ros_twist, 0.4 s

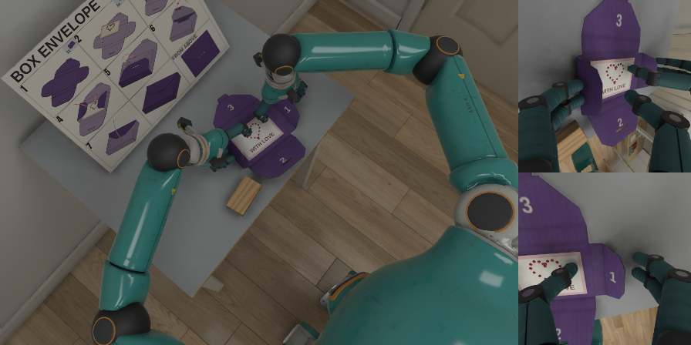R 540 -230 822, 1 -5 -100, -9 -100 5, 73, tips 0 -45 145, 12 45 147, -12 45 147. L 534 -88 848, -5 -59 -80, -8 -80 59, 54, tips 0 36 145, 12 -36 147, -12 -36 147. Base. Camera 258 115 1748, 21 -21 -96, -70 -71 0

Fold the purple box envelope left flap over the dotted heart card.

right_twist: {linear: {x: 0.000, y: 0.000, z: 0.000}, angular: {x: 0.00, y: 0.00, z: 0.00}}
right_gripper: {position: 0.073}
right_thumb: {thumb_x: 0.000, thumb_y: 0.000, thumb_z: 0.000}
right_index: {index_x: 0.000, index_y: 0.000, index_z: 0.000}
right_middle: {middle_x: 0.000, middle_y: 0.000, middle_z: 0.000}
left_twist: {linear: {x: -0.004, y: -0.022, z: 0.008}, angular: {x: 0.00, y: 0.00, z: -0.10}}
left_gripper: {position: 0.052}
left_thumb: {thumb_x: 0.000, thumb_y: 0.000, thumb_z: 0.000}
left_index: {index_x: 0.000, index_y: 0.003, index_z: -0.002}
left_middle: {middle_x: 0.000, middle_y: 0.002, middle_z: -0.003}
cmd_vel: {linear: {x: 0.000, y: 0.000}, angular: {z: 0.000}}
